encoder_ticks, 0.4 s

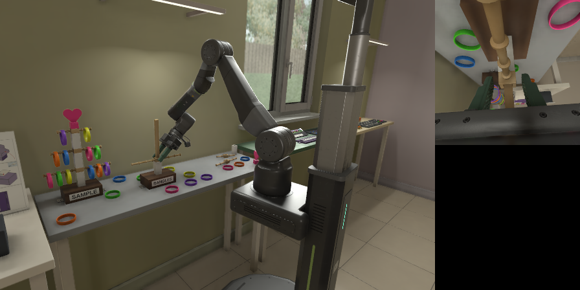R joints -4 48 82 57 55 66, 582 154 127, 10 70 -71, -99 15 0, 43. Torso joints 451. Base. Camera -394 853 522, 63 -73 -27, -75 -66 3
2004,2594,2977,2696,2677,2797,43,451,0,0,2048

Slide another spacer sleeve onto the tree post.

2022,2575,2981,2682,2696,2802,43,451,0,0,2048
